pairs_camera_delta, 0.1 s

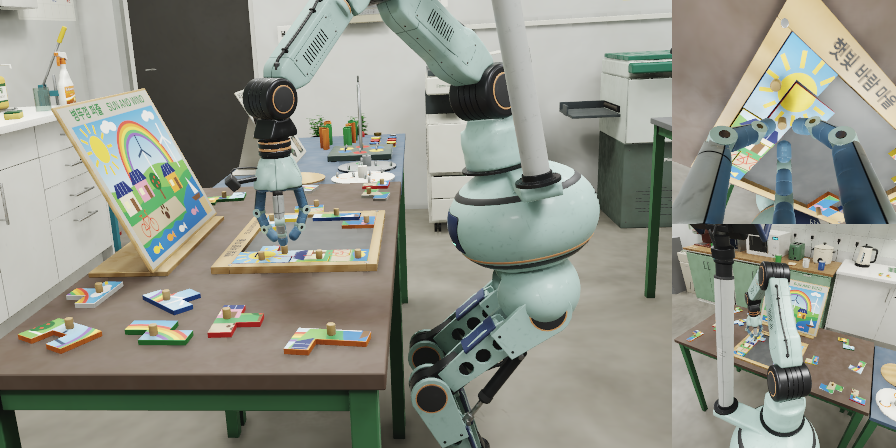R -98 20 1326, 7 96 27, -2 -27 96, 23, tips 0 -20 147, 17 10 146, -17 10 147. Base. Camera 402, -6 -97 -26

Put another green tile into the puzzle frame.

position x=-5 y=-15 z=+22 rotation rx=+0.3 ry=+1.1 rz=-0.1 thumb thumb_x=+0 thumb_y=+0 thumb_z=+0 index index_x=+0 index_y=+0 index_z=+0 middle middle_x=+0 middle_y=+0 middle_z=+0 | base forward=+0 left=+0 turn_left=+0.0
